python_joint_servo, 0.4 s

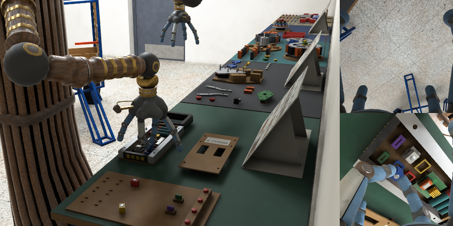R joints 57 64 -116 120 55 -83 -16, 492 -172 41, -1 1 -100, 4 100 1, 10, tips 0 -14 178, 117 0 177, 0 15 179, -115 0 177. L joints 30 76 89 92 -76 -91 -32, 249 868 216, 0 0 -100, 0 -100 0, 195, tips 0 110 179, 110 0 179, 0 -110 179, -110 0 179. Torso joints 459. Base. Camera 1000 -1324 619, -33 88 -35, 94 35 -1
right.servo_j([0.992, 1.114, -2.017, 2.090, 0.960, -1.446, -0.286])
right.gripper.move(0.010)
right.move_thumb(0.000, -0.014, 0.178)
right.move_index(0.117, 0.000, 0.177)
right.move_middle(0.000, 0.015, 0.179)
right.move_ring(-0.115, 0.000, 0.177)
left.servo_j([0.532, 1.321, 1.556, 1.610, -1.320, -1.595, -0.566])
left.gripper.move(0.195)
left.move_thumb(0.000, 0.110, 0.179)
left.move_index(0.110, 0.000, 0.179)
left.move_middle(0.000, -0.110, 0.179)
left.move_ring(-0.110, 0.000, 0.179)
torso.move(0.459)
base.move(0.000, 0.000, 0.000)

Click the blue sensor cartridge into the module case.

right.servo_j([0.993, 1.100, -2.036, 2.065, 0.940, -1.426, -0.295])
right.gripper.move(0.000)
right.move_thumb(0.000, 0.000, 0.169)
right.move_middle(0.000, -0.008, 0.164)
right.move_ring(-0.116, 0.000, 0.177)
